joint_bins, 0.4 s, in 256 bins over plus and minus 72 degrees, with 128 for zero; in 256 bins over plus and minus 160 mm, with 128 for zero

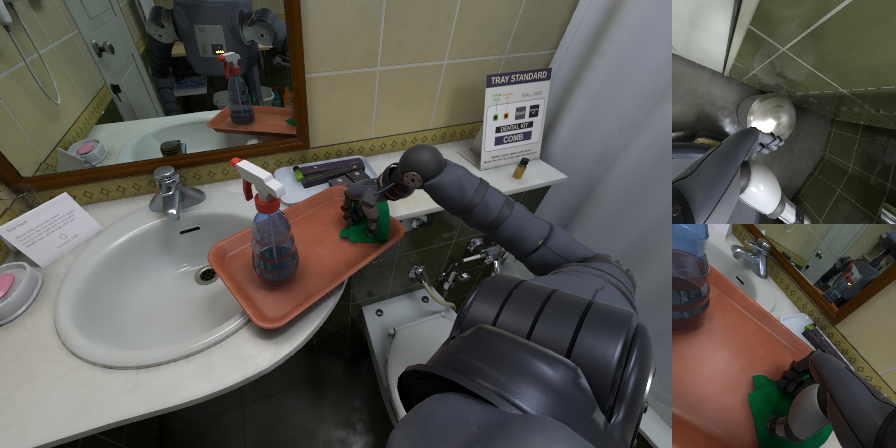R joints -22 61 33 126 60 -75 20, 420 -425 841, 3 2 -100, 100 -2 3, 39, tips 15 14 125, 21 67 126, 4 69 125, -12 68 122, -28 71 109. L joints -37 39 -26 92 74 9 90, 259 243 483, 69 -70 -20, -22 -46 86, 96, tips 15 12 123, 21 -106 124, 4 -106 125, -13 -107 122, -28 -104 102. Torso joints 569. Base. Head -44 43. Camera 109 -57 1286, 53 -51 -68, -69 -72 0

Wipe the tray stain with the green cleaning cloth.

128 128 128 128 128 128 128 63 128 132 128 128 122 128 128 124 128 128 123 128 128 123 128 128 128 128 128 128 128 128 255 128 128 128 128 128 128 128 128 128 128 128 128 128 128 128 128 128 128 128 128 128
